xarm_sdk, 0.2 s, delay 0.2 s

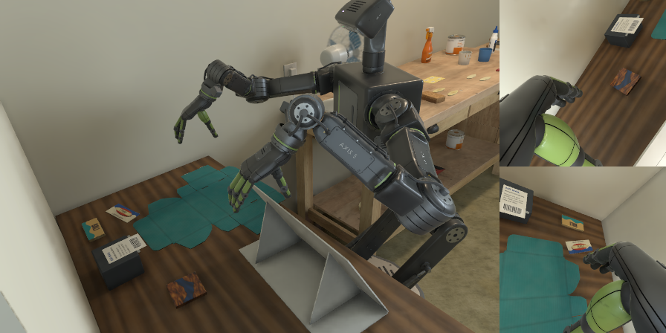R 602 -51 302, -1 0 -100, 100 0 -1, 96, tips 15 -12 123, 21 106 124, 4 106 125, -13 107 122, -28 104 102. L 453 387 327, -1 0 -100, -100 0 1, 96, tips 15 12 123, 21 -106 124, 4 -106 125, -13 -107 122, -28 -104 102. Base. Camera 519 1039 778, -6 -87 -49, -99 13 -10
right.set_servo_cartesian([601.5, -50.5, 302.4, -179.3, 0.1, 90.0])
right.set_gripper_position(850)
right.move_thumb(14.9, -12.0, 123.1)
right.move_index(21.1, 105.7, 124.2)
right.move_middle(3.9, 106.3, 125.3)
right.move_ring(-12.6, 106.7, 121.6)
right.move_little(-28.1, 104.4, 102.2)
left.set_servo_cartesian([453.2, 387.0, 326.7, 179.4, -0.1, -90.0])
left.set_gripper_position(850)
left.move_thumb(15.1, 12.0, 123.1)
left.move_index(21.1, -105.7, 124.2)
left.move_middle(4.0, -106.2, 125.3)
left.move_ring(-12.5, -106.9, 121.5)
left.move_little(-28.1, -104.4, 102.2)
base.move(0.0, 0.0, 0.0)

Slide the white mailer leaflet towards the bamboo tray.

right.set_servo_cartesian([591.7, -49.0, 308.6, -180.0, 0.1, 90.0])
left.set_servo_cartesian([442.6, 389.2, 330.1, 180.0, -0.1, -90.0])
base.move(-3.7, 1.1, -0.1)
